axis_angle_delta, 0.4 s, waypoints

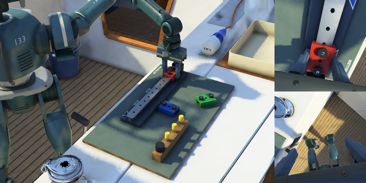R 449 -72 344, 0 0 -100, 0 -100 0, 110. L 160 615 50, 0 1 -100, -75 -66 0, 46. Base. Camera 1438 111 956, -78 22 -59, 29 96 -3

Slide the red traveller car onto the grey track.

right position: 0.0 0.0 0.0
left position: 0.1 0.0 0.1; rotation: -0.75 -0.25 0.61 0.5; gripper: 6.0
base: 0.0 0.0 0.0
